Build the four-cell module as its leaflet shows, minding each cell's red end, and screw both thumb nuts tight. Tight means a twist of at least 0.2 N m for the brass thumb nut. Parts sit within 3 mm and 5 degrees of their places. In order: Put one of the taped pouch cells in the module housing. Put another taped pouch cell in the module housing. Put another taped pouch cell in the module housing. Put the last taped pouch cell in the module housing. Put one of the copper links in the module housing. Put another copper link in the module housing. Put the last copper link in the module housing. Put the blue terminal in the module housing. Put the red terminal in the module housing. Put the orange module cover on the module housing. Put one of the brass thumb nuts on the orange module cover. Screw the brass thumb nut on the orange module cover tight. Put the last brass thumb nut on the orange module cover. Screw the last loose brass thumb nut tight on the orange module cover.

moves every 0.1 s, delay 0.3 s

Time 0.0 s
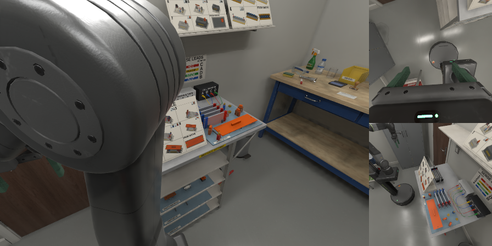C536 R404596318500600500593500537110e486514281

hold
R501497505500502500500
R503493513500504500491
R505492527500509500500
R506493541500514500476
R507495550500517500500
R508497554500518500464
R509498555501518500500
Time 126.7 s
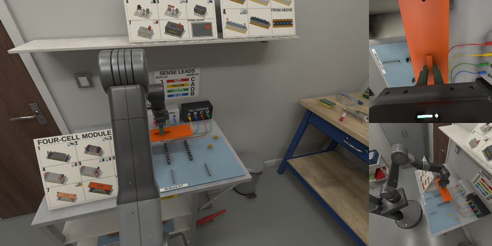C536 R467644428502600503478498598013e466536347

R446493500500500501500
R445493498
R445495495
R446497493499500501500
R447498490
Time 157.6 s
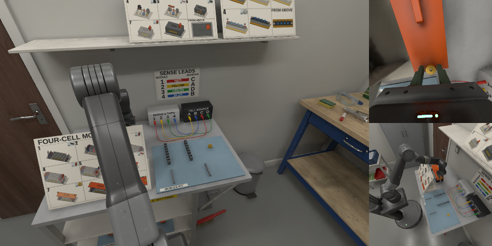C536 R426653429500600500479500598034e445546352

R500499499500448500500
R500499499500459500500
R500500499500473500500
R501499499500487500500
R501499499500496500500
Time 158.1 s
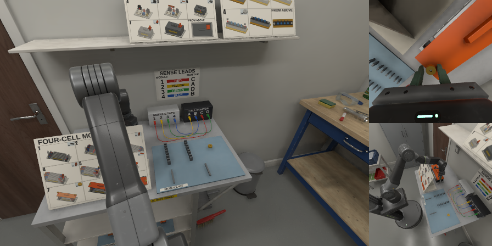C536 R426653429500600500405500532034e445546351

hold
R500500499500500500466
hold
hold
hold
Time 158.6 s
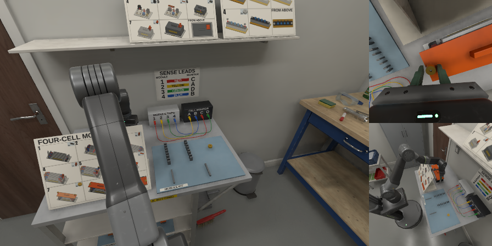C536 R426653429500600500400500507034e445546351

R501499499500503500500
R501499499500518500500
R501499499501534500500
R501499499501545500500
R501499499500552500500
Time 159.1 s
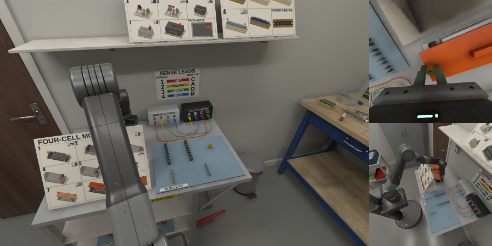C536 R426653429500600500401500512023e445546351

R501499499500555500500
R501499499500555501500
R501499499501554501500
R502499499501554500500
R502499499500555500500
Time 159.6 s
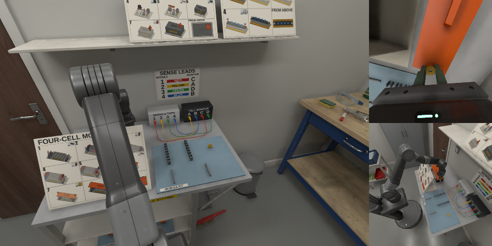C536 R426653429500600500450500587023e445546351

R502499498500555500500
R502499498500555500500
R502499498500555500500
R502499498501555500500
R501499497501555500500
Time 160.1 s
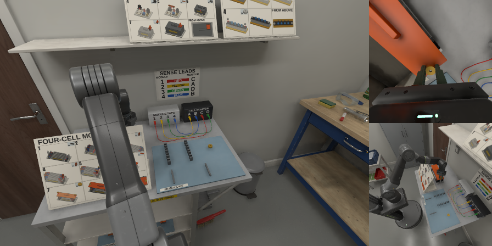C536 R426653429500600500540500592023e445546351

R501499497500554500500
R501499497500554501500
R501499497500555501500
R501499497500555501500
R500499497500555501500
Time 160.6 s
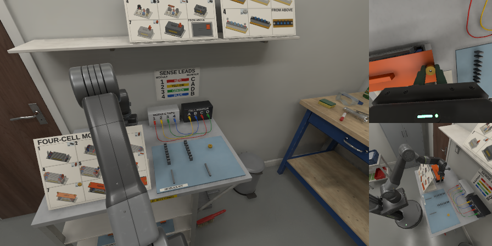C536 R426653429500600501600500501023e445546351

R500499497500555501500
R500499497500554501500
R500499498500554501500
R500499498500555501500
R499499498501555501500
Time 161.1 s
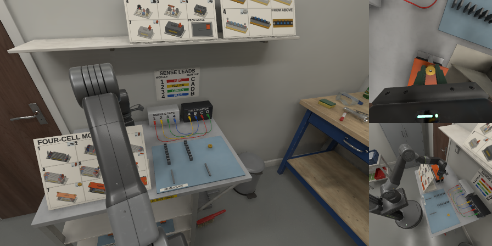C536 R426653429501600501551500414023e445546351

R499499498501555501500
R499499498501552501500
R500499499501540501500
R500499499501527500500
R500499499501514500500
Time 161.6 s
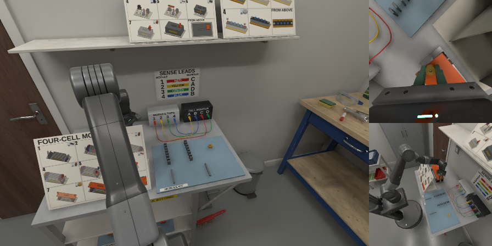C536 R426653429501600500451500413023e445546351

hold
hold
R500499499500500500514
R500499499500500500511
hold
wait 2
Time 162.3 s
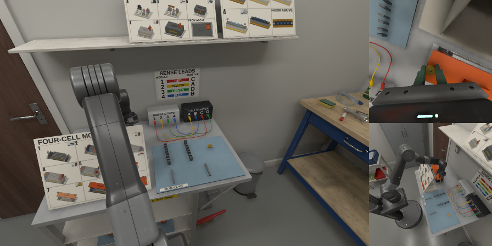C536 R426653429500600500424500435023e445546352

hold
R500499499501497500500
R500499499501484500500
R501499499500469500500
R501499500500458500500
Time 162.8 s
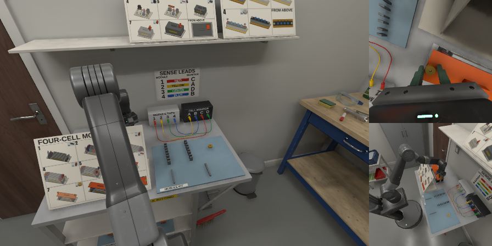C536 R426653429500600500425500434034e445546352

R500499500500452500500
R500499499500450500500
R500499499500449500500
R501499499500449500500
R501499499500450499500
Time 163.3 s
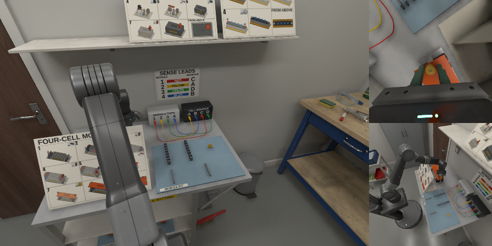C536 R426653429500600501485501401034e445546351

R501499499500450499500
R500500499500449500500
R500500499500449500500
R500499499500450500500
R500499499500450499500
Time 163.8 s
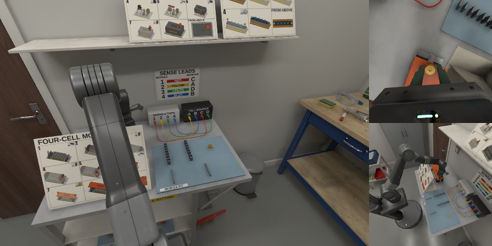C536 R426653429500600501573500432034e445546351

R501499499500449499500
R501499499499449500500
R501499499500450500500
R500499499500450500500
R500499499500449499500
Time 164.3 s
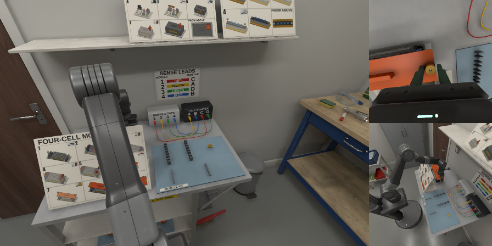C536 R426653429500600501598500522034e445546351

R500500499500449499500
R500500499500449500500
R501499499500450500500
R501499499500450500500
R501499499500449500500
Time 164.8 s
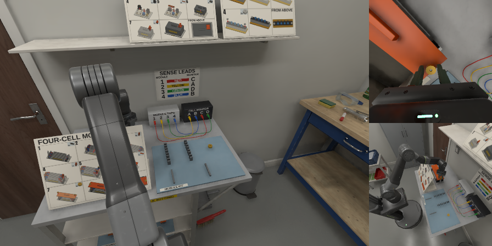C536 R426653429500600500537500593034e445546351

R500499500500451500500
R500499499500463500500
R500499499500476500500
R501499499500487500500
hold
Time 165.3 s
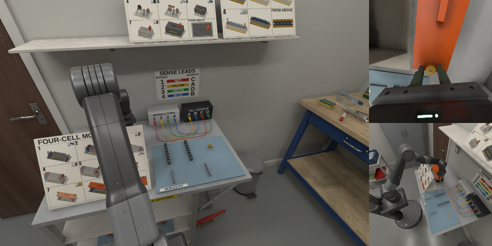C536 R426653429500600500448500585034e445546352

hold
R500499499501501500466
hold
R500499499500500500500
hold
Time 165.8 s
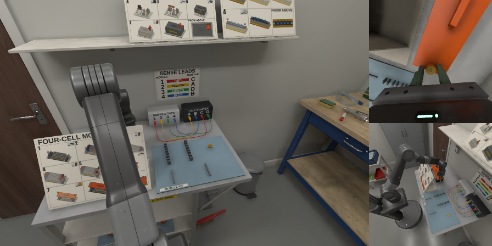C536 R426653429500600500434500575034e445546352

hold
hold
R501500499500503500500
R501500499500516500500
R501500499500531500500
R501500499500542500500
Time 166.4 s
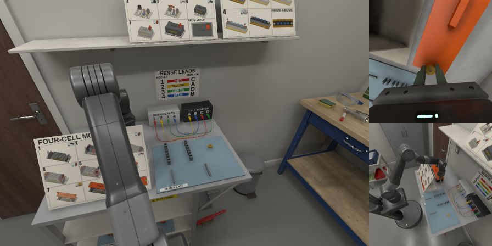C536 R426653429500600501435500576023e445546351

R501500499500548500500
R501500498500550500500
R501500498500551500500
R501500498500551501500
R501500498501550501500
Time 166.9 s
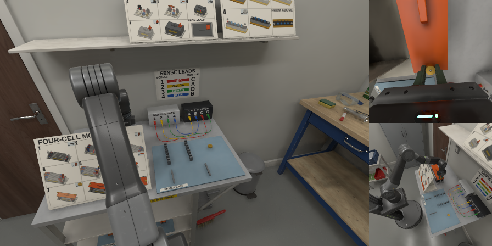C536 R426653429500600500490500599023e445546352

R501500498500550500500
R501500498500551500500
R501500498500551500500
R501500498500551500500
R501500498500551500500
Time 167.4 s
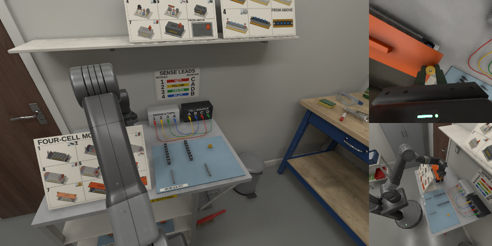C536 R426653429500600501576500565023e445546351

R501500498500550501500
R501500498500550501500
R500500498500551501500
R500500498500551501500
R500500498500551501500
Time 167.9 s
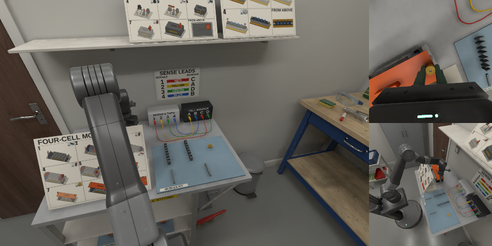C536 R426653429500600500597500474023e445546351

R500500498501550501500
R500500498501550501500
R500500498500551500500
R500500498500551500500
R500500498501551501500
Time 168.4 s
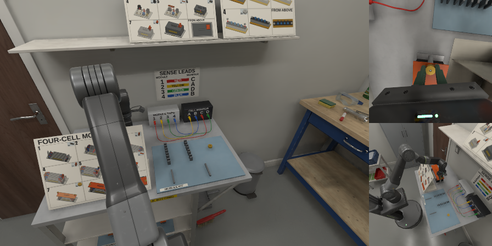C536 R426653429500600500533500406023e445546352

R500500498501548501500
R500500499500537500500
R500500499500525500500
R500500499500513500500
hold
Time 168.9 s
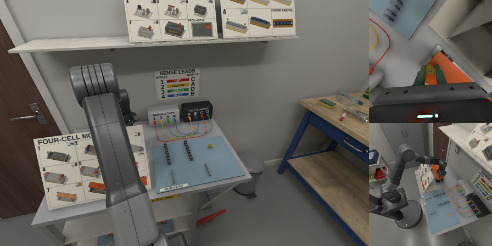C536 R426653429500600501442500419023e445546351

hold
R500500499500500500514
R500500499500500500511
hold
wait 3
R500498499500497500500
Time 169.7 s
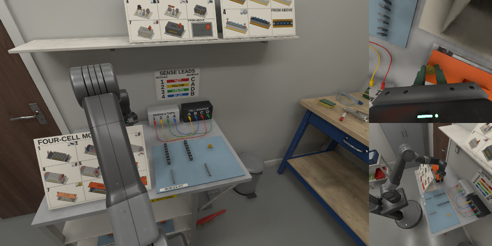C536 R426653429500600500424500435023e445546352

R501498499500484500500
R501499499500469500500
R501500499500458500500
R500499499500452500500
R500499499500450500500
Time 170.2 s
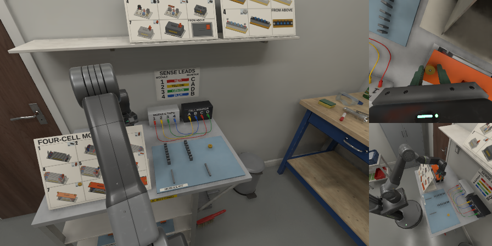C536 R426653429500600500432500427034e445546352

R500499499500449500500
R501499499500449500500
R501499499500449500500
R500499499500450500500
R500499500500450500500
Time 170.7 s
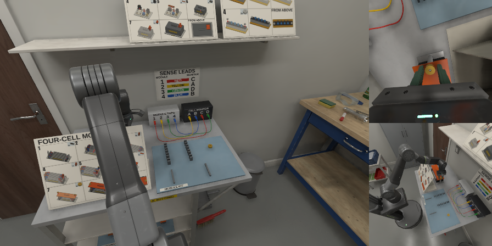C536 R426653429500600500514500401034e445546352

R500499500500449500500
R501500499500449500500
R501500498500450499500
R501499499500450499500
R500499499500449500500
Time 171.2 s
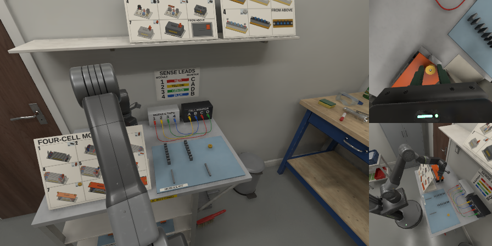C536 R426653429500600500590500456034e445546352

R500499499500449500500
R500499499500449500500
R500499499500450500500
R501499499500450500500
R501499499500449500500
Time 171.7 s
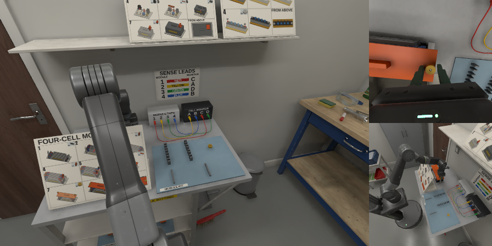C536 R426653429500600500587500549034e445546351

R501499499500449499500
R500500500500450499500
R500500499500450500500
R501499499500451500500
R501499499500462500500
